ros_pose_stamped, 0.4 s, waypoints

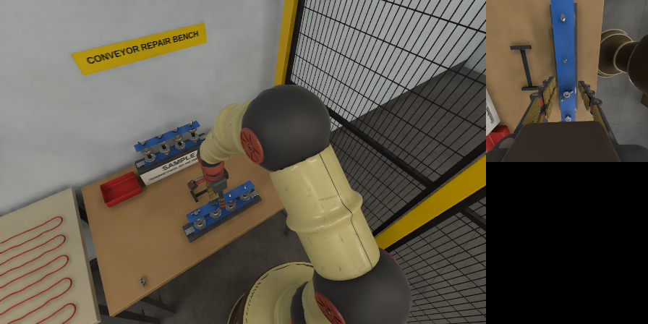R 488 132 151, 0 1 -100, -97 -26 0, 50. Base. Camera 44 170 938, 59 -19 -78, -30 -95 0
pose: {position: {x: 0.4882, y: 0.1319, z: 0.1511}, orientation: {x: -0.794, y: 0.608, z: 0.002, w: 0.003}}
gripper: {position: 0.0504}
base: {forward: 0.0000, left: 0.0000, turn_left: 0.000}

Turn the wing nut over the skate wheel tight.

pose: {position: {x: 0.5023, y: 0.1751, z: 0.1494}, orientation: {x: -0.795, y: 0.607, z: 0.002, w: 0.000}}
base: {forward: 0.0006, left: -0.0003, turn_left: 0.000}
